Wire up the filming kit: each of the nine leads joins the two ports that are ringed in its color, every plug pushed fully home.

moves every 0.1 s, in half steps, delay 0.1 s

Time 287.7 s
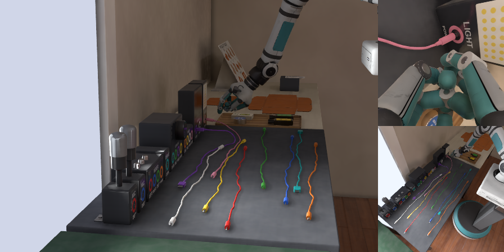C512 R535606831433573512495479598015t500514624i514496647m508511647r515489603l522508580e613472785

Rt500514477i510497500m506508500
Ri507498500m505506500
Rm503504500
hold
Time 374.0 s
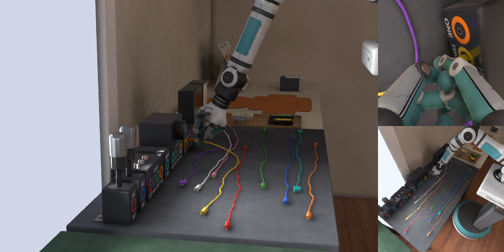C512 R510615739454589508491486599010t500514623i502494646m501505644r515488601l522508578e587470730

R506494497
hold
Rm500498499
hold
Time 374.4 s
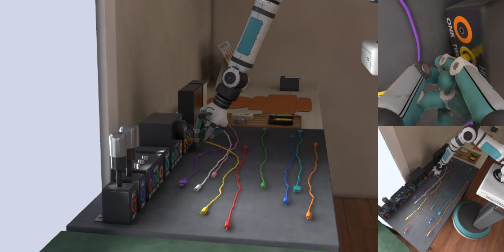C512 R511615739454588508491486599010t500515623i504494647m503504644r516488601l522508578e588469730

Rm500497499
Ri510496502m507508501
Ri509495502m508507501
Ri510496502m508507501
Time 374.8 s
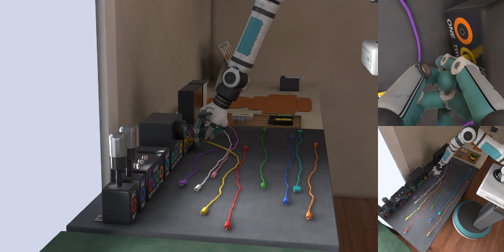C512 R511614738454588508490486599013t500515623i507494647m503509644r516488601l522508578e588469730

Ri510497500m509506500
Rt500513477i510498500m510505499
Rm511505499
Ri505499500m511505499
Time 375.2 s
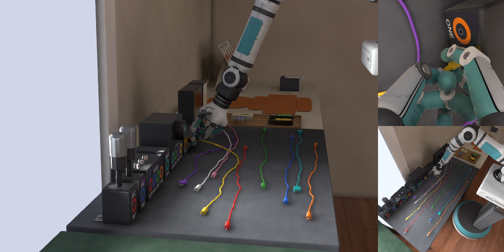C512 R510614738454588508490486599021t500515622i519490648m511517644r516488601l522508578e588469730

Rt500513478m511509501
Rm508512504
Ri501500500m500506504
Ri502501499m493499502
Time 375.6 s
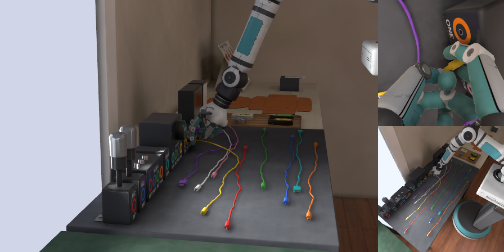C512 R510614738454588508490486599031t500515623i522489648m522527647r516488601l522508578e588469730

Ri501501500m489495502
Ri502501499m493493499
Ri502501500m498496499
Rm502498498
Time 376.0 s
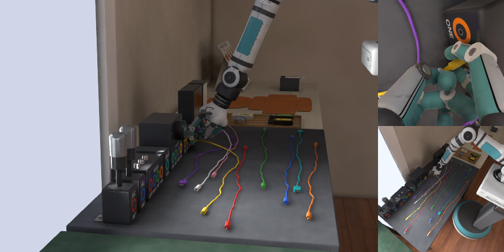C512 R510614738454588508490486599025t500515622i523491647m513522647r516488601l522508578e588469730

R511488502i501501500m502500500
R521476502500500502500m502500500
R525472505502500510500
R528476509504500520500
